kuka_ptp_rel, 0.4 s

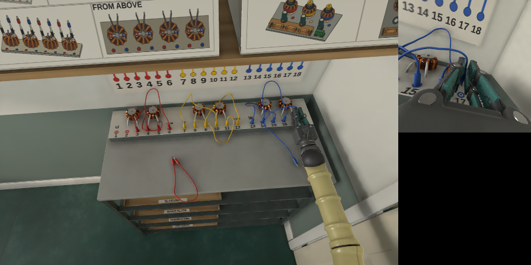R joints 57 58 118 75 53 -7 22, 1030 -511 95, 96 27 3, 27 -96 -1, 11. Torso joints 589. Base. Camera 302 -233 965, 53 13 -84, 20 -98 -3

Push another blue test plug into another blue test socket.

GRIP(7.1)
